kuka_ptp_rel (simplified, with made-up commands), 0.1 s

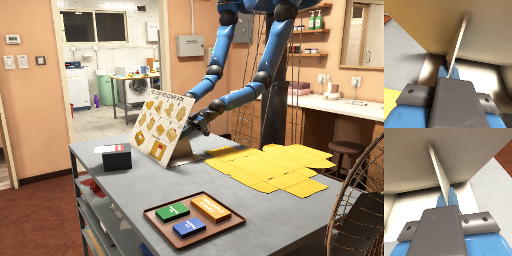R joints -23 25 51 -62 -26 71, 732 -36 940, 91 -4 -42, -5 -100 0, 7. L joints 1 20 60 13 -15 -15, 743 215 940, 90 -4 -43, -5 -100 0, 7. Torso joints 796. Base. Camera 1416 1282 1316, -55 -79 -26, -82 58 -3

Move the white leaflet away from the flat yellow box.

R: PTP_REL {A1 -0.04, A2 -0.34, A3 0.76, A4 0.69, A5 -0.23, A6 -0.76}
R: GRIP(0.0)
L: PTP_REL {A1 0.00, A2 -0.03, A3 0.05, A4 -0.05, A5 -0.02, A6 0.05}
L: GRIP(0.0)
